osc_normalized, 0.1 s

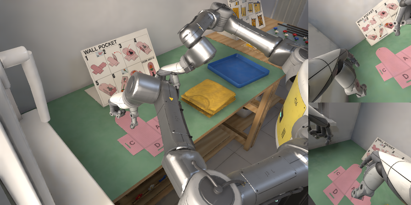R 583 15 246, 6 18 -98, 97 -23 2, 52, tips 11 4 134, 17 97 136, 6 47 80, -11 43 72. L 668 198 241, 0 0 -100, -89 45 0, 41, tips 12 -11 131, 16 -90 132, 6 -47 80, -11 -43 72. Base. Camera 380 790 858, 23 -74 -64, -95 -31 2

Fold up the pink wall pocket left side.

[0.048, -0.018, -0.105, 0.053, -0.011, -0.062, 0.11, 0.001, -0.060, 0.000, -0.006, 0.057, 0.000, 0.000, -0.006, 0.012, 0.006, -0.006, 0.012, 0.042, -0.039, -0.108, 0.002, 0.010, -0.022, 0.44, 0.006, -0.018, -0.010, 0.001, 0.025, -0.012, 0.000, 0.000, 0.000, 0.000, 0.000, 0.000, 0.000, 0.000, 0.000]
